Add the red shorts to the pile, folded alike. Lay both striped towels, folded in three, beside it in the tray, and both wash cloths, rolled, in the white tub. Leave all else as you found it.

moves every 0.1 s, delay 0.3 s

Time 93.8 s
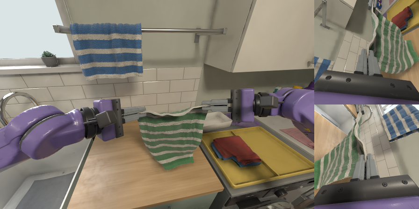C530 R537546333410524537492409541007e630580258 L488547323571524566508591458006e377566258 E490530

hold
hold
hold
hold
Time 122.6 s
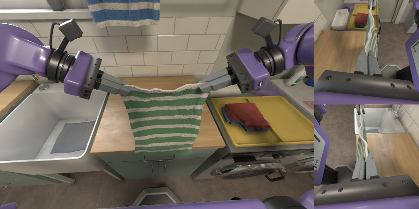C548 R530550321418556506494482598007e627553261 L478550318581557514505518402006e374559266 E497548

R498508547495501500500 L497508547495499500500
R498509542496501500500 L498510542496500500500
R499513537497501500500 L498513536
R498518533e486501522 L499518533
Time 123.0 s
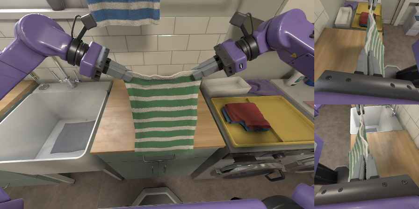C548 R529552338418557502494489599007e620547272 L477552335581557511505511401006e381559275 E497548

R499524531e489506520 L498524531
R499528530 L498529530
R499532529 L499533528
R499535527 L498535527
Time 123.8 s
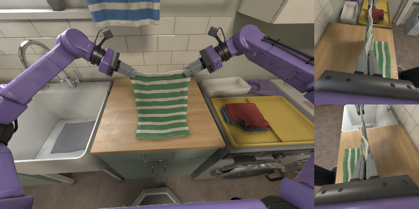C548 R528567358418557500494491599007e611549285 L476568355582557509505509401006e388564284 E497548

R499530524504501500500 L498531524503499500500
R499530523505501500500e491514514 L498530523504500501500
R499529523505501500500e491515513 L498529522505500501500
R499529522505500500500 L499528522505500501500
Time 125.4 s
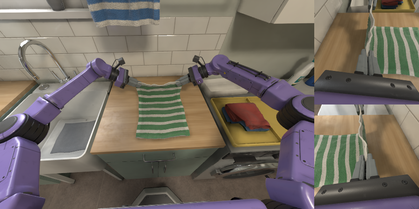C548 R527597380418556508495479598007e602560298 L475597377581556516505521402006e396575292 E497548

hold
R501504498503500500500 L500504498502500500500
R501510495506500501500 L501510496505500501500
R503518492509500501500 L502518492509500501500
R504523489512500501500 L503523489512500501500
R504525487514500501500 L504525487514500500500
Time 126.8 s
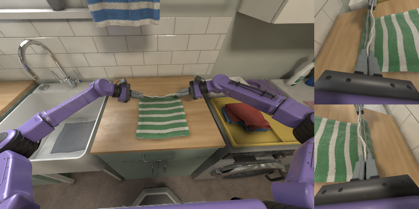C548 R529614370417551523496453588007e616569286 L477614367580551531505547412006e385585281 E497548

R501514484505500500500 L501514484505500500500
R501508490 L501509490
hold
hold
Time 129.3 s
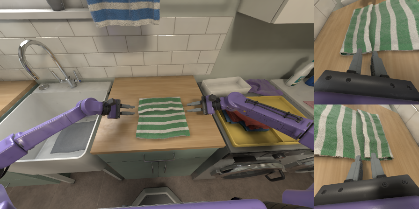C548 R542621355417550524495450586024e626572270 L466621350580550533504550413025e373585264 E497548

R502479474487500499500 L501480474488500499500
R501478467485500497500 L502478467484500500500
R500486467486502492500 L503485467485498507500
R500495470489503486500 L503494469487497513500
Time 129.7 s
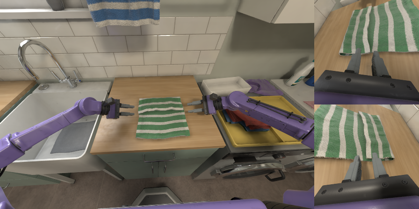C548 R543616349417552520495458591030e627571267 L466616345580552529505542410030e372583262 E497548

R500502473491503481500 L503501473490497519500
R499504475493503478503 L503504474491496521503e503490508
R498504476493504477500e499494501 L504504476491496522500e507490514
R497504476494504477500 L505504476491496522500
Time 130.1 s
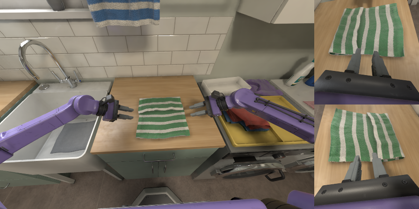C548 R543614340425564515493470595030e629569262 L467614336573564523503530405030e371578261 E497548

R496504477494504478500 L506504478492496522500
R495504478494504478500 L508504479492496521500
R494504479493504478500 L509504480492496521500
R493504480493504478500 L510504482491496521503
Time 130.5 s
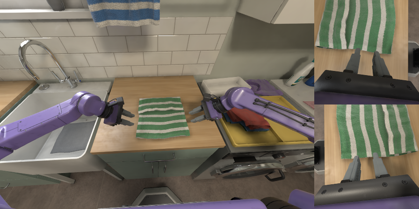C548 R542616331447584512490480597033e629566263 L469616327551584518501520402033e373575266 E497548

R491503482494504478500 L511503483491496522500
R488504483494504478503e474464533 L511503485492496522500
R486504485494503478500e461438532 L512503488492496522500
R487504487494504479500e447420526 L513503490492497520500
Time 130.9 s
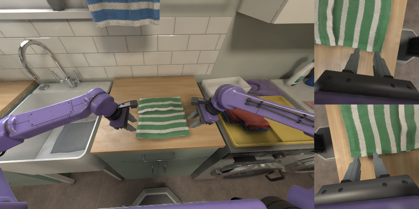C548 R539617325470595507491489599033e625560271 L472617321529595510502510401036e380569277 E497548

R491502492495504481500e443422518 L512503493493497518500
R494501495496504484500e446439511 L511502495494498514500
R496500498497503490500e462462506 L508501498497498510500
Re479481503 L505500499498499505500
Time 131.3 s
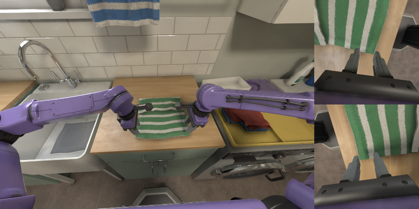C548 R535618321491600502493497600036e610538280 L476618318508600503504503400036e392562288 E497548

hold
hold
R499500499
hold
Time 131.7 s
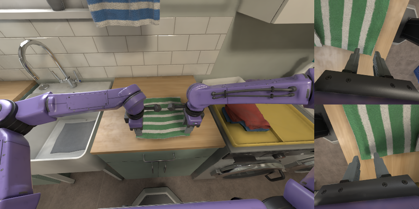C548 R534618321500600500495500600036e600529282 L478618317500600500506500400036e398560292 E497548

hold
R500507500500498500500e495498502 L500507501
R500514501500496500500e490496504 L500514501
R499521502500494500500e486495507 L500521501
R499524503500493500500e484495508 L500524501
R499523502500494500500e485497508 L500523501
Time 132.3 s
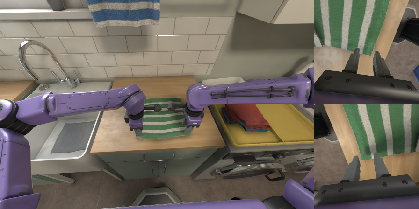C548 R534620320500600500494500600036e599528282 L478619317500600500506500400036e398561292 E497548

R500519501501495500500e487497507 L500520501
R500513500e490496504 L500514500
R500508499e491495502 L500508500
R500504500
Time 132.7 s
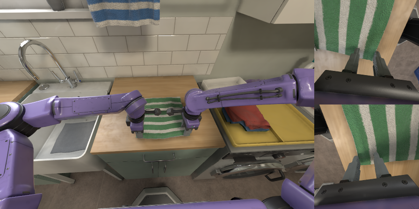C548 R534627321500600500487500599036e594527285 L478627318500600500506500400036e398564293 E497548

hold
L500502500
hold
hold
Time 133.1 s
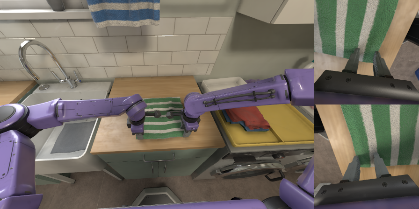C548 R534630321500600501485499599036e592525285 L478629318500600500506500400036e398565293 E497548

R500502500499500500492 L500502500500500500493
hold
hold
hold
hold
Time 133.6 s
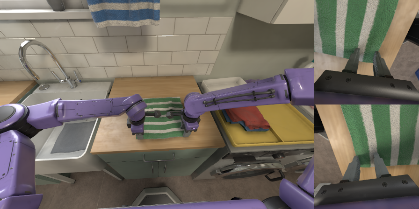C548 R534630322500600500485500599036e592525285 L478629318500600501506501400029e398565293 E497548

hold
hold
hold
R500502500500500500494 L500502500499500500494
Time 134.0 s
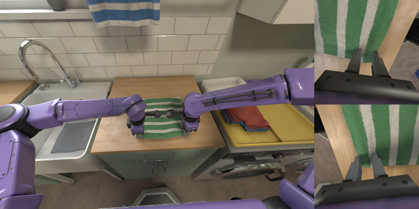C548 R534630322500600500485500599028e592525285 L478629318500600501506501400029e398565293 E497548

hold
hold
hold
R500502499499500500494 L500502500500500500493
hold
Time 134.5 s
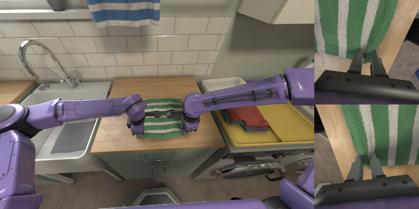C548 R534630322500600501485499599023e592525285 L478629318500600500506500400023e398565293 E497548

hold
hold
R501502500500501500493 L500502500500500500494
hold
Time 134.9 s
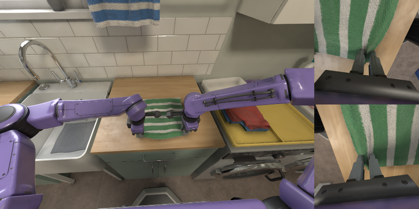C548 R534629321500600501485499599017e592525285 L478629318500600500506500400017e398565293 E497548

hold
hold
R501502500499500499494 L500502500499500500494
R500502500499500499494 L500502500499500500494
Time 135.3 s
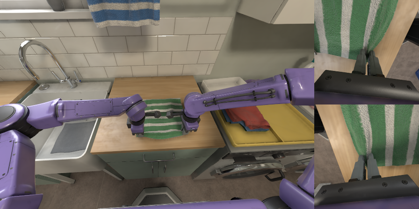C548 R534629322500600501485499599011e592525285 L478629318500600501505501400011e398565293 E497548

hold
hold
hold
R501503500500500500490 L500502500500500500490
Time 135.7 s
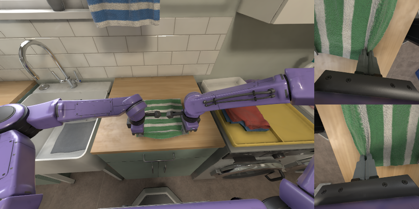C548 R534629322500600500485500599005e591525285 L478629318500600500505500400005e398565293 E497548

hold
hold
hold
hold
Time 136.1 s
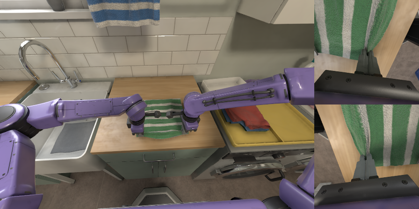C548 R534629322500600500485500599004e592525285 L478629318500600500505500400004e398565293 E497548

R500496502e496495497 L499495502
R500489505e493490494 L499488505
R500479510 L499478510
R499471514 L499471515
R499469518 L499469518
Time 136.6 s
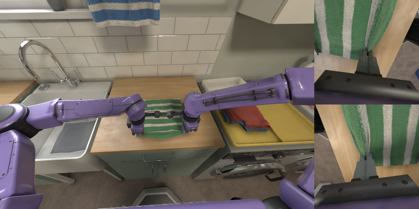C548 R534628322500600500485500599004e591524284 L478628318500600500505500400004e398565293 E497548

R499470521 L499471521
R499474524499500500500 L500474523499500501500
R499476526498500500500e496503506 L499477526498500500500
R499479529497500500500e494506510 L499479529497500500500
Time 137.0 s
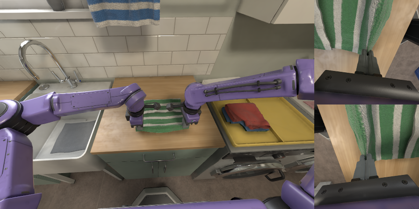C548 R533619327500600500485500599004e590521282 L478619324500600500506500400004e399560293 E497548

R499481532496500500500e491507513 L499481532497500500500
R499484534496500500500e487508516 L499483534496500500500
R499487535496500500500e485509518 L499487535496500500500
R499493534496500500500e484512520 L498493535496500500500
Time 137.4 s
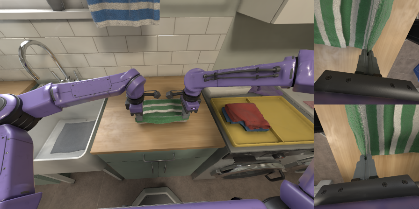C548 R533611336500600497485503599004e588522284 L477611333500600497506497400004e404556294 E497548

R499499534496500500500e483515522 L498499534496500500500
R499507534495500500500e481519524 L498507534496500500500
R499512534495500500500e479522525 L499513533495500500500
R500518532495500499500e478525525 L499518532495500500500
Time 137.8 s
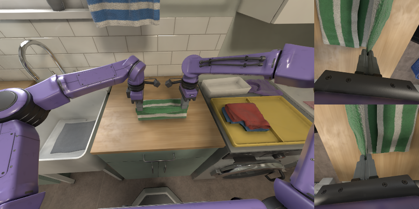C548 R533608348500600492486508599004e583526291 L477608344500600492506492400004e411554297 E497548

R500520531495500499500e479528524 L499520530495500499500
R500523527495500499500 L498523527495500500500
R499525524495500500500 L498525524495500500500
R499524518496500500500 L499525519495500500500
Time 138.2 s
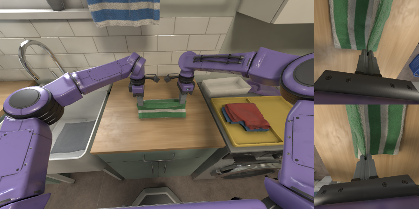C548 R533613359501599486486514598004e576534299 L477613355500599486506486401004e420557301 E497548

R499521514497500500500 L499521514
R500513508498500500500 L500514507498500500500
hold
hold
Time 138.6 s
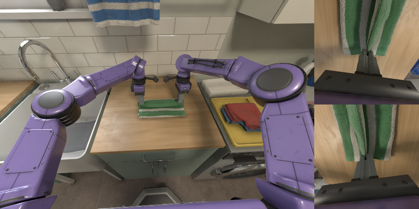C548 R532622366501598480486520597004e569543305 L476621363501598480506480402004e429562303 E497548

hold
hold
hold
R500500501500500500518 L499500501499500500518
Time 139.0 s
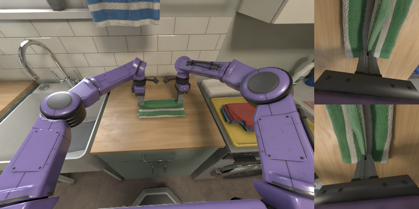C548 R532622367501598480486520597004e568545306 L476622363501598480506480402004e430563304 E497548

R500500501500500500532 L499500502500500500532
R500500502 L500500503
R500500502499500500516 L500500503500500500514
R500500503 L500500503
R500500503 L500500502
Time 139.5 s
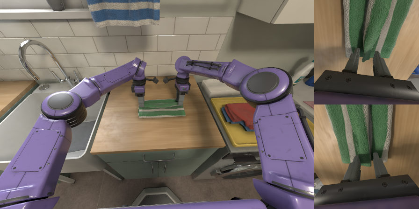C548 R532622367501598480486520597036e568545306 L476622364501598480506480402036e431563304 E497548

L500500502
hold
hold
hold
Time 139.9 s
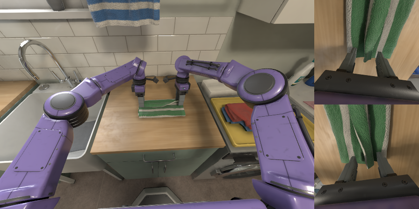C548 R532622368501598479486521597050e567546307 L476623364501598479506479402050e432564304 E497548

R500502498504500500500 L500502498504500500500
R500504495509500500500 L500503495508500500500
R500505494515500500500 L500505494514500501500
R500506494519500500500e524474483 L500506493519500501500
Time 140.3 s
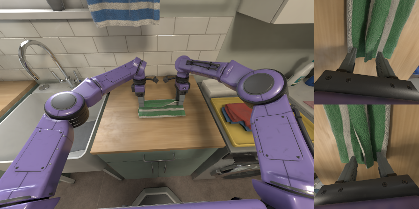C548 R532623368501598480486520597050e567546306 L476623364501598480506480402050e432564304 E497548

R500505496521500501500 L500505496522500501500
R500504500521500501500 L500504500522500500500
R500502504516500501500 L501502504516501500500
R499501508510499501500 L501501508510501500500
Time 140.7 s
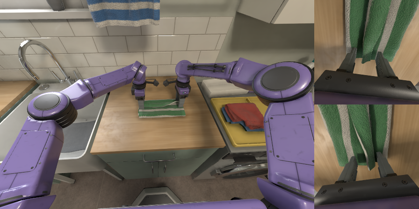C548 R532625366501600502486498599050e574538302 L476625363499600502506502400050e420563302 E497548

R499501514505500501500 L500500514
R499500519 L499501520
R499500523 L499501524
R499500525 L499501525
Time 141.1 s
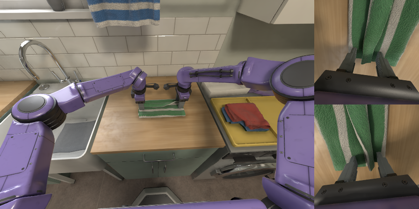C548 R532625369500599514485487598050e576535300 L476625365499599514505514401050e415563301 E497548

R498501525 L498500525
R499501525 L498500525
R498500525e489520511 L499500525
R499500524 L499501523
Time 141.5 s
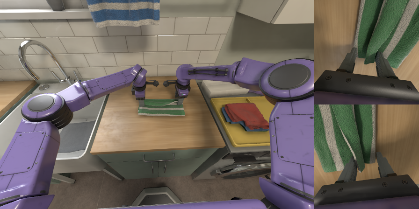C548 R532625377499599514486486598050e573539302 L475625374499599514505514401050e421564302 E497548

R499500519501500500500 L499500519502500500500
R500497514503500500500 L499497513503499500500
R499487508506500500500 L499487508506499500500
R499476504509500500500 L500476504509500500500
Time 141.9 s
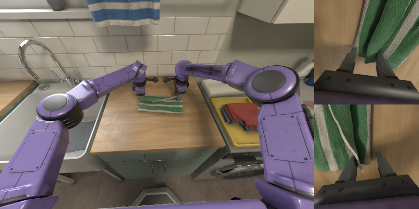C548 R531625384499599514486486598050e569545306 L475625380499599514505514401050e428565304 E497548

R500470502509500500500 L500469502510500501500
R500471501508500501500 L500471501508500501500
R500480501 L500480501
L500491501502500500500
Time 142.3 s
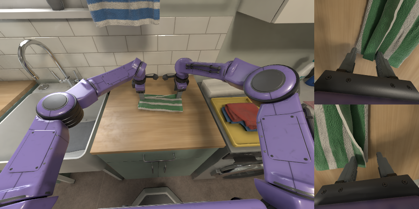C548 R531619386499598522486478597050e570540304 L475619383499598522505522403050e426562303 E497548

R500497501501500500500
hold
hold
hold
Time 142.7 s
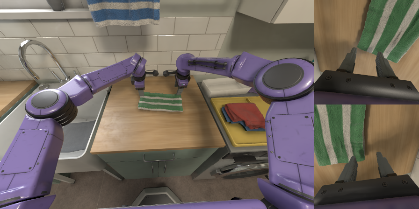C548 R531614387498597526486474596050e571537302 L475615383498597526505526404050e424560302 E497548

hold
R497499496499496499500 L495496497502502498500
R493498493498491499500e504500500 L489491493504503496497
R488495487498485498500e505499499 L481484488508505493500e452500487
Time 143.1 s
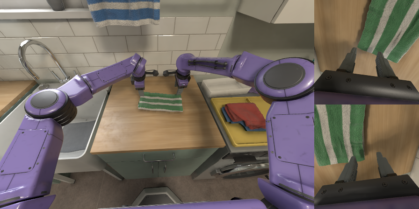C548 R531614387499596526486474595050e571537302 L475614383498597526505526404050e424560303 E497548

R484493483497481497500e505499499 L475479483510506491500e442502480
R482492480497478497500 L472477481511507490500
R481492480496477497500 L471475480511508489497
R481493480496477497500 L471475481511508489500
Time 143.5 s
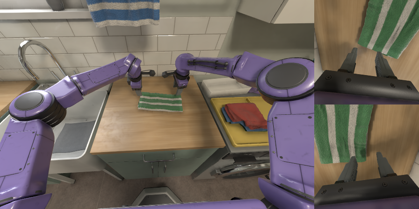C548 R528613383497597524472476593050e572537301 L470611380506594533503533406047e411560299 E497548

R481493481496477497500 L471475481512508489500
R482493480496477496500 L471475480512508489500
R481492480496477496500 L471475480512508489497
R481492480496477497500e499500500 L471475480511508490500
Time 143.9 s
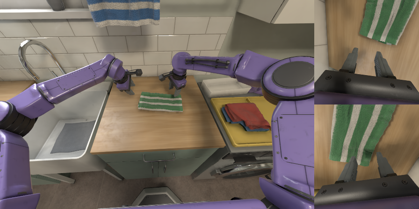C548 R521611376495598518445482582050e572536301 L459601373522586546499547412044e392562288 E497548

R481492480496477497500e500501500 L471475480511508490500
R483493480496477497500e499502501 L471475480511508490500
R483493480496477497500 L471474480512508489496
R482493480496477497500 L470474479512508489500
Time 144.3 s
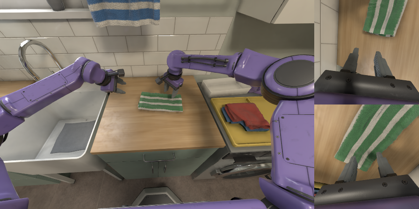C548 R515608369495599512425488565050e572535301 L450593366536576554497559419041e379565274 E497548

R481493480496477497500 L470473479512508489500
R482493480497477497500 L470474479512508489500
R483493480497477497500 L471474479512508489496
R483492480496477497500e493501502 L471474479512508489500
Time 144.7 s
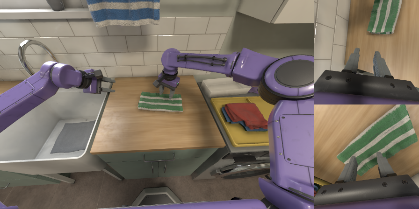C548 R510606364496600507412493546050e570535301 L441585360549564559498568427037e370568259 E497548

R483492481496477497500e492502503 L471474479511508490500
R485494483496480497500e492503503 L474477482510507491500
R488495487497485498500 L480482486508506493500
R493497492498491499500 L488488491505504495500
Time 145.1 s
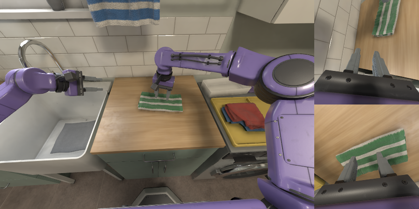C548 R504603357498600503402498521050e568535301 L431577353561549562501578437033e366570244 E497548

hold
hold
hold
R500500500
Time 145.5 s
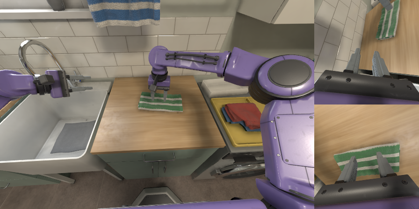C548 R501602354500600500400500507050e566536302 L426572349567540562503582443033e365570237 E497548

hold
B500500499
B500500494
B500500487
B500500478
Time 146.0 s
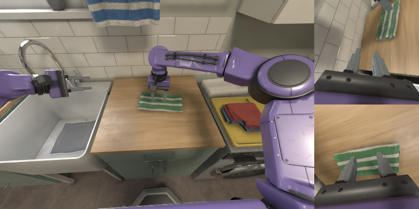C548 R501602354500600500400500507050e566536302 L426572349568540562503582443033e365570237 E497548

L502500501 B500500471
R502500500 B500500465
B500500459
B500500452
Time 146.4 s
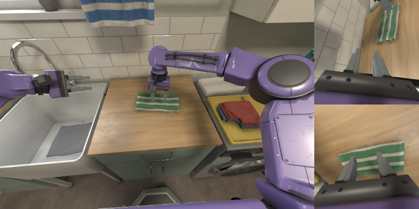C548 R501602354500600500400500507050e565536303 L426572349568540562503582443033e365570236 E497548

L501500500 B500500446
B500500441
B500500436
R501500500 B500500431
